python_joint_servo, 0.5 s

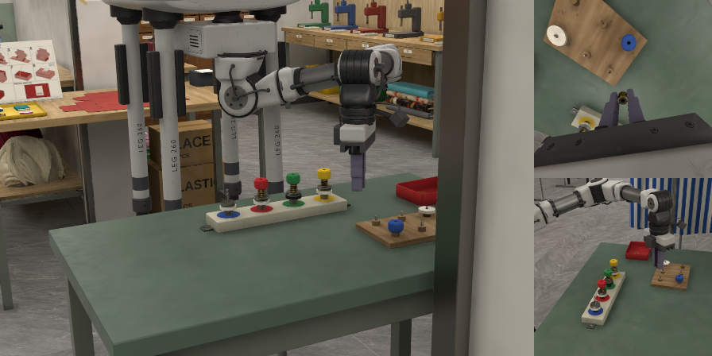R joints -45 102 84 93 78 95 -92, 775 -29 102, 1 0 -100, 68 -74 1, 15. Torso joints 575. Base. Camera 1895 -846 500, -84 46 -27, 49 87 -3
arm.servo_j([-0.778, 1.788, 1.468, 1.626, 1.361, 1.654, -1.612])
arm.gripper.move(0.015)
torso.move(0.575)
base.move(0.000, 0.000, 0.000)

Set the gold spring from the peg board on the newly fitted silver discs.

arm.servo_j([-0.712, 1.826, 1.437, 1.898, 1.293, 1.609, -1.953])
arm.gripper.move(0.010)
